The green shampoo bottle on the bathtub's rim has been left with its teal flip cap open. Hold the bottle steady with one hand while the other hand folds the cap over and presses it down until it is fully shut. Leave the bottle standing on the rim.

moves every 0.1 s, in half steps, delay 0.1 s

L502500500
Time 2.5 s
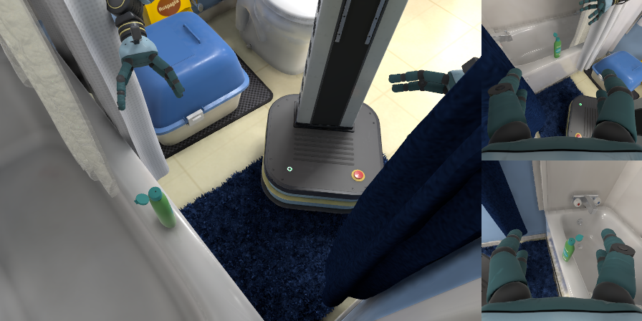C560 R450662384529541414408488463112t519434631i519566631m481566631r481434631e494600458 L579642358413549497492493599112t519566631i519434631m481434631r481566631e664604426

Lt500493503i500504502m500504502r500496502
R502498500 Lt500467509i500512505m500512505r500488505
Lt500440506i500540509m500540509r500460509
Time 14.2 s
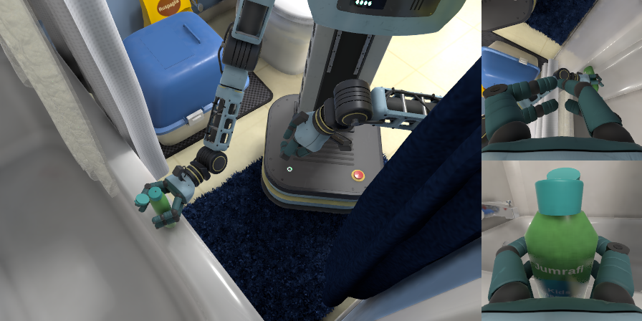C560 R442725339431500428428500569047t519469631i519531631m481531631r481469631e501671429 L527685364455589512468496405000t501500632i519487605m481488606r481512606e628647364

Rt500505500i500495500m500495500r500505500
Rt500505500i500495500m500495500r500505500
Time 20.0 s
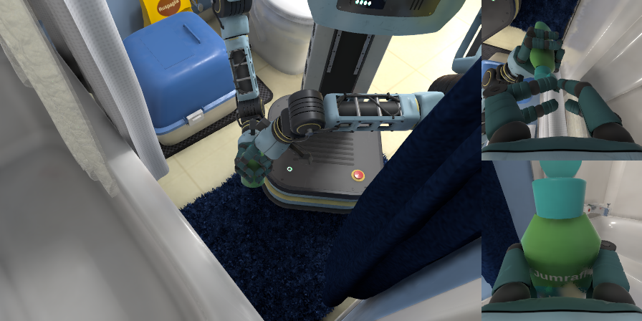C560 R509717361502500400400500498002t519490626i519508625m481509626r481489626e494659464 L508689363458590512451489414000t501500632i519487605m481488606r481512606e607642367

L507494552
L507504550
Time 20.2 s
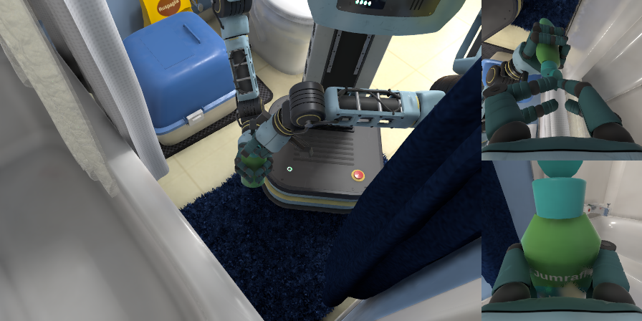C560 R509717361502500400400500498002t519490626i519508625m481509626r481489626e494659464 L509688367458590512451489414000t501500632i519487605m481488606r481512606e608643367

L505514544
L504520534
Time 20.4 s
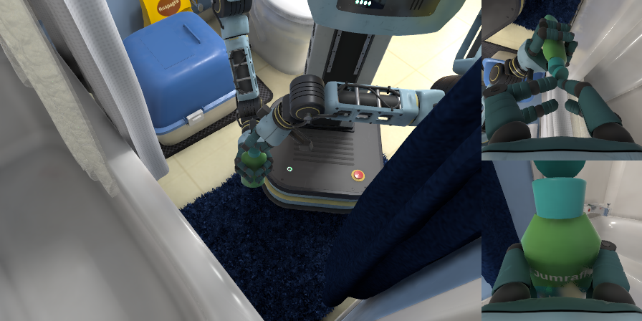C560 R509716361502500400400500498002t519490626i519508625m481509626r481489626e494659464 L509689371458590512451489414000t501500632i519487605m481488606r481512606e608644367

R500494500t500511496i500485494r500521490 L503522522
R500492500 L503520512
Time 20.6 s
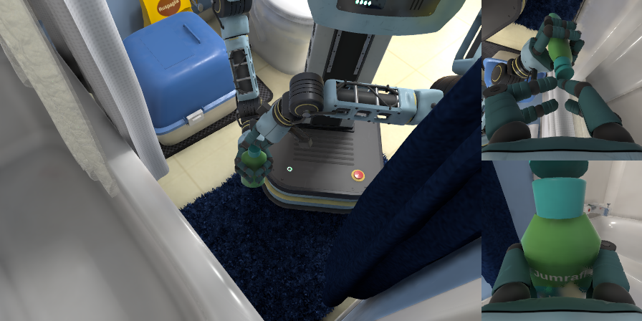C560 R509716361502500400400500498002t519490626i519508626m481509626r481489626e494659464 L509691373458590512451489414000t501500632i519487605m481488606r481512606e609645368

R500488500 L502518506
R502486500 L504522502
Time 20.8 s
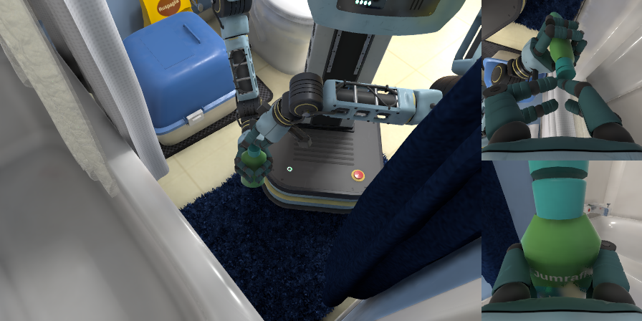C560 R509716362502499400400500498002t519490626i519508626m481509626r481489626e494658464 L509691374458590512451488414000t501500632i519487605m481488606r481512606e609645368

R502484500 L504524502
Rt500510497i500481491m500481491
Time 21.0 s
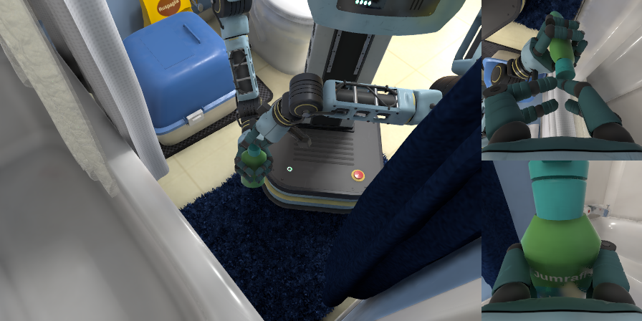C560 R509716362502498400400500498002t519490626i519508626m481509626r481489626e494659464 L509692374457590512451488414000t501498632i519487605m481488606r481512606e609646368

R500486498
hold
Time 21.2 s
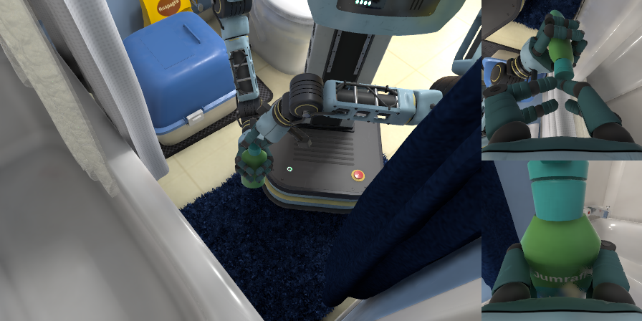C560 R509716362502497400400500498001t519490626i519507625m481509626r481489626e494659464 L509692374457589512451488414000t501497631i519487605m481488606r481512606e609646368

Lt500504502
Lt500505502
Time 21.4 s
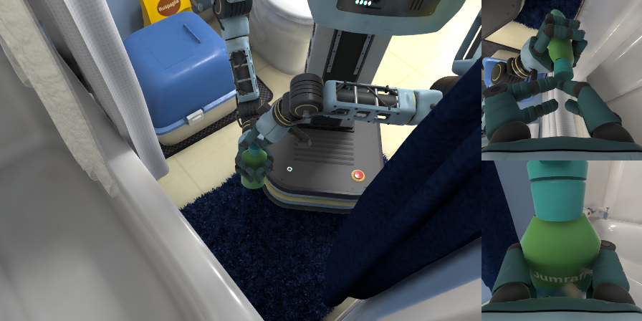C560 R509715361502496400400500498001t519489626i519507625m481509626r481489626e494659463 L509692374457589512451488414000t501496631i519487605m481488606r481512606e609646368

Lt500506503
L504520500t500507503
R498498500 L504502500
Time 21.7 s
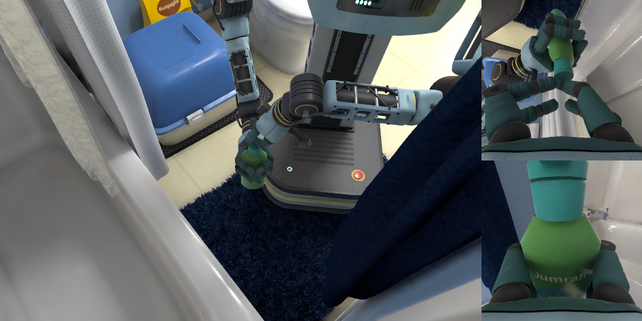C560 R509715361502495400400500498001t519489626i519507625m481509626r481489626e494659463 L509692374457589513451488414000t501496631i519487605m481488606r481512606e609646368

R496506498 L506482502t501508503
R480508495512506501500 L512466503t501508503
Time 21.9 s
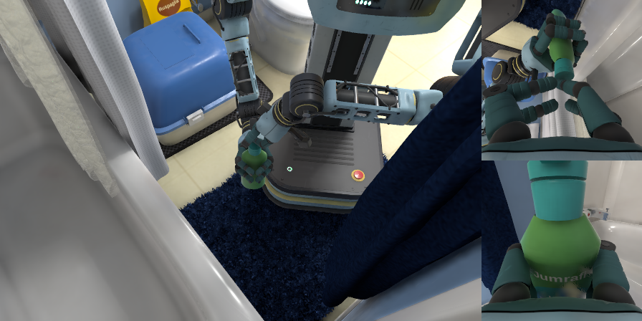C560 R509715361502495400400500498001t519489626i519507625m481509626r481489626e494659463 L509691374457590513451489414000t501498632i519487605m481488606r481512606e609646368

R459506490512514501500 L518452507
R425502481508524500500 L535448510t500499500
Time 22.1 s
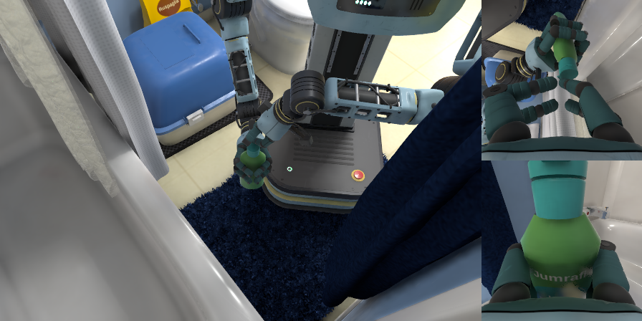C560 R507716360500497400400500500002t519489627i519507625m481508626r481489626e494659463 L510689374458590512451489414001t502504634i519487605m481488606r481512606e609645368

R396496468506534500500 L549454515t500496499
R375492462504540500500 L561464518
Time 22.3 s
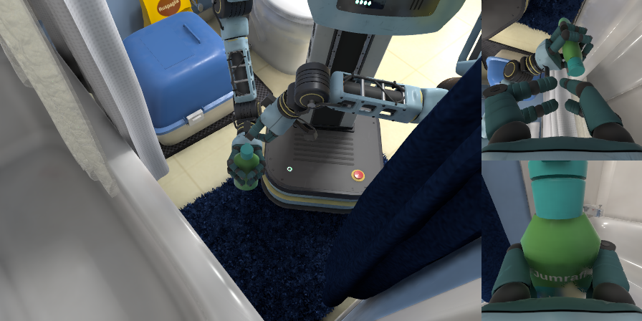C560 R501716358494499400400500506002t519489627i519507625m481508626r481489626e495659463 L512685375458590512451489414000t502503634i519487605m481488606r481512606e611644367

R365490458502544500500 L565474520
R361488458502546500500 L557484519
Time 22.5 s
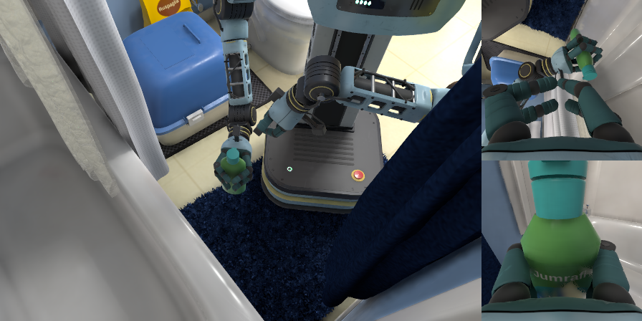C560 R491715355483500401401500517002t519489627i519507625m481508626r481489626e496660463 L517682377458590512451489414000t502501633i519487605m481488606r481512606e614645365

R361488458502546500500 L543492513
R361488456502546500500 L527496508
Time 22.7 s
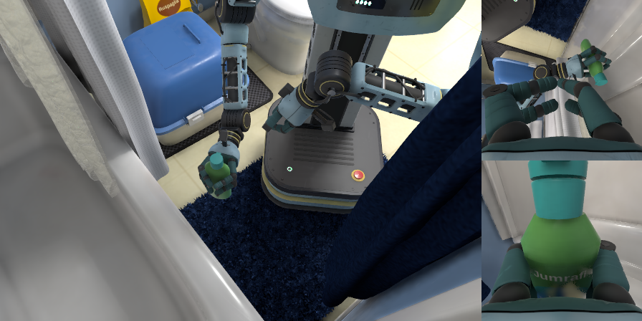C560 R480714351472500404404500528002t519489627i519507625m481508626r481489626e497662460 L521681378458590512451488414000t502500633i519487605m481488606r481512606e619645364

R361492456502546500500
R361502456502546500500 L506498504
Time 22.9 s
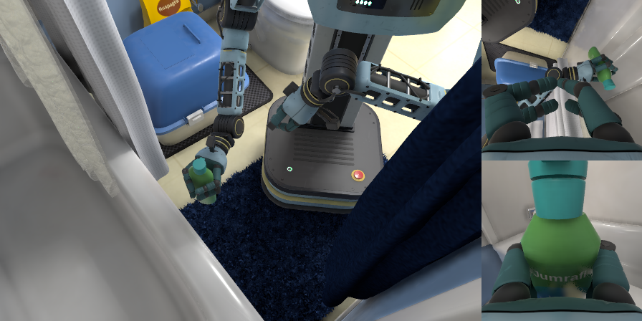C560 R469713347460499408408500540002t519489627i519507625m481508626r481489626e499664457 L523681379458590512451489414000t502500633i519487605m481488606r481512606e621646364

R365514456502546498500
R384534463502544498500
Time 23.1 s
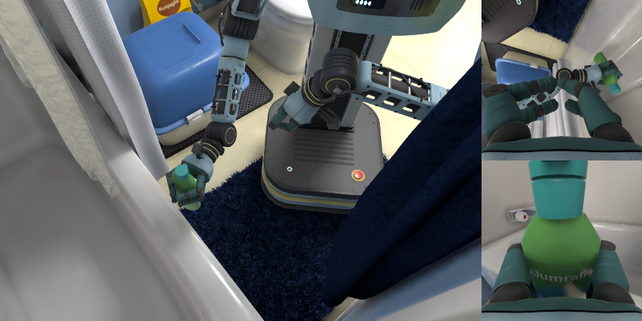C560 R457714344450499414414499550002t519489627i519507625m481508626r481489626e500667452 L524681379458590512451489414000t502500633i519487605m481488606r481512606e621646364

R408552470502540498500
R443556479502530498500
